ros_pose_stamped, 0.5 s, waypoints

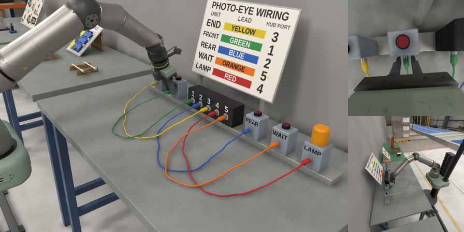R 752 74 63, 35 1 -94, 0 -100 -1, 27. Base. Camera -7 -968 573, 54 72 -44, 80 -60 0
pose: {position: {x: 0.7523, y: 0.0743, z: 0.0628}, orientation: {x: -0.985, y: 0.001, z: -0.175, w: 0.004}}
gripper: {position: 0.0269}
base: {forward: 0.0000, left: 0.0000, turn_left: 0.000}

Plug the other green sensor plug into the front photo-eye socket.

pose: {position: {x: 0.7316, y: 0.0744, z: 0.1075}, orientation: {x: -0.985, y: 0.001, z: -0.175, w: 0.004}}
gripper: {position: 0.0309}
base: {forward: 0.0000, left: 0.0001, turn_left: 0.000}
